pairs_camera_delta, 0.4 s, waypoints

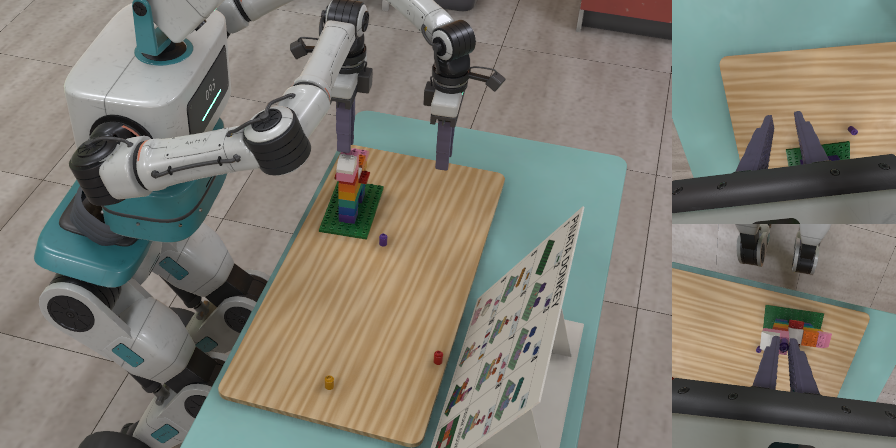R 18 -153 1918, 0 75 66, 24 -64 73, 14. L 209 -130 2000, 0 75 66, -24 64 -73, 33. Base. Camera 1348, 0 -75 -66

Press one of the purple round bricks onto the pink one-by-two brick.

R: position x=+0 y=+2 z=+2 rotation rx=+0.1 ry=+0.0 rz=-0.1 grip=-7 | L: position x=+0 y=+0 z=+0 | base forward=+0 left=+0 turn_left=+0.0
